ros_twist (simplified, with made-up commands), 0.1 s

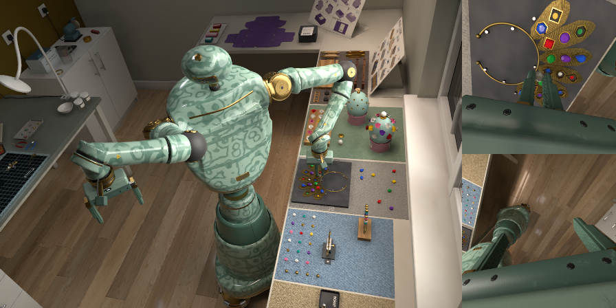R 362 -448 585, 0 0 -100, 0 -100 0, 110. L 164 356 69, 0 0 -100, -59 -81 0, 14. Base. Camera 1184 -343 1397, -70 21 -68, 43 89 -16

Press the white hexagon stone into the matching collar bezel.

right_twist: {linear: {x: 0.000, y: 0.000, z: 0.000}, angular: {x: 0.00, y: 0.00, z: 0.00}}
right_gripper: {position: 0.110}
left_twist: {linear: {x: -0.086, y: -0.094, z: -0.023}, angular: {x: 0.01, y: -0.02, z: -0.20}}
left_gripper: {position: 0.000}
cmd_vel: {linear: {x: 0.000, y: 0.000}, angular: {z: 0.00}}
